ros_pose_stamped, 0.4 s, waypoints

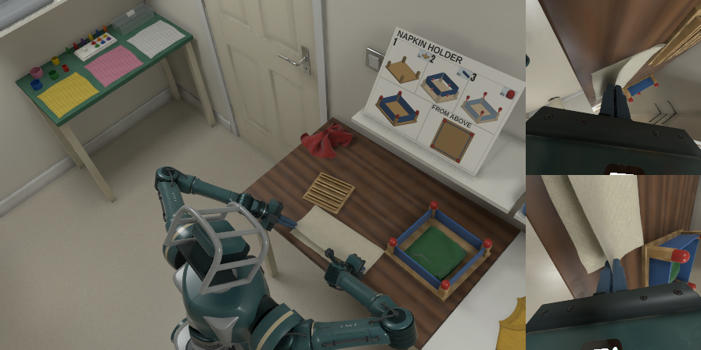R 449 -169 798, 62 2 -78, 78 3 62, 2. L 418 134 803, 47 -69 -55, 78 4 62, 2. Base. Camera -168 -657 2369, 33 53 -78, 73 -67 -14
right_pose: {position: {x: 0.4492, y: -0.1693, z: 0.7976}, orientation: {x: 0.655, y: 0.681, z: 0.235, w: 0.230}}
right_gripper: {position: 0.0018}
left_pose: {position: {x: 0.4176, y: 0.1344, z: 0.8028}, orientation: {x: 0.693, y: 0.543, z: -0.031, w: 0.473}}
left_gripper: {position: 0.0019}
base: {forward: 0.0000, left: 0.0000, turn_left: 0.000}

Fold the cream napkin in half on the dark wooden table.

right_pose: {position: {x: 0.4419, y: -0.1697, z: 0.7879}, orientation: {x: 0.654, y: 0.680, z: 0.236, w: 0.232}}
right_gripper: {position: 0.0000}
left_pose: {position: {x: 0.4091, y: 0.1341, z: 0.7900}, orientation: {x: 0.693, y: 0.542, z: -0.029, w: 0.474}}
left_gripper: {position: 0.0000}
base: {forward: 0.0007, left: 0.0000, turn_left: 0.000}
